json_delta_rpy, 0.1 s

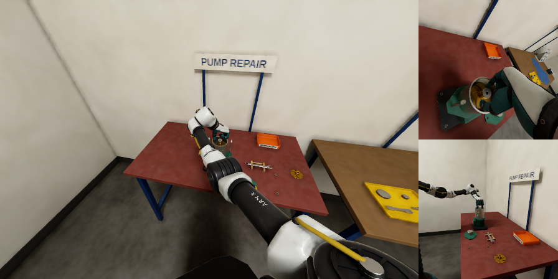R 647 -339 220, -1 0 -100, 17 -98 0, 21, tips 15 22 124, 15 72 125, 6 43 74, -10 40 66, -21 39 60. Base. Camera 74 -36 733, 73 -30 -62, -38 -92 0

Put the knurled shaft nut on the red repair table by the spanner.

{"arm": {"grip": 0.12, "thumb": {"thumb_x": 0.0, "thumb_y": -6.0, "thumb_z": 0.0}, "index": {"index_x": 0.0, "index_y": 6.0, "index_z": 0.0}}}
